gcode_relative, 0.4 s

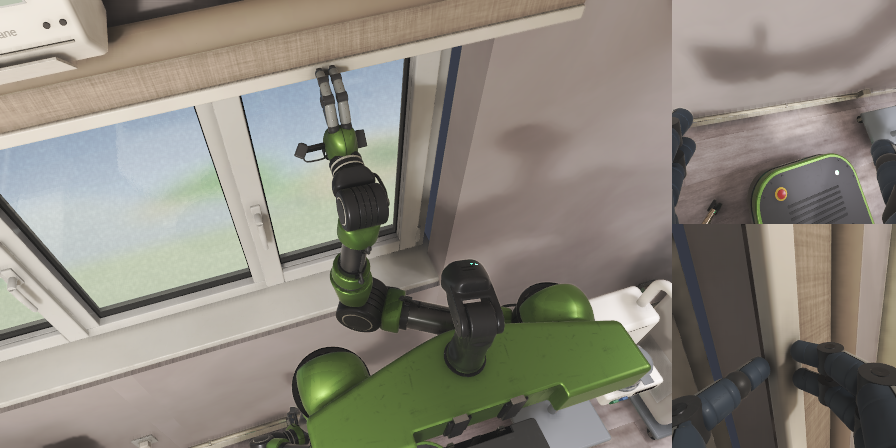R 478 97 1981, 65 0 76, -76 0 65, 15, tips 0 -19 145, 12 13 146, -12 13 146. L 294 276 806, 54 -42 -73, -34 -90 27, 126, tips 0 75 145, 12 -74 147, -12 -74 147. Camera -248 267 2551, 58 -13 -80, -29 -96 -5

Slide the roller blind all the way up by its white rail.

T1 G91 G1 X0.2 Y0.0 Z22.4 A0.0 B0.0 C0.0 S0.0
